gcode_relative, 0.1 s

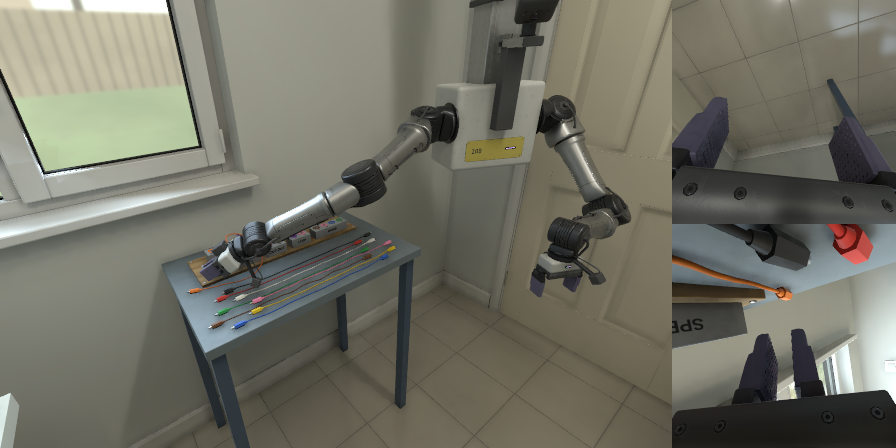R 292 -949 865, -10 -85 -52, 99 -12 1, 17. L 448 8 766, 0 0 -100, 0 -100 0, 94. Base. Camera 1133 -692 1371, -90 12 -43, 15 99 -5

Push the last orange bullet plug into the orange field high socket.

T1 G91 G1 X-2.7 Y1.1 Z-5.9 A0.0 B0.0 C2.0 S30.0
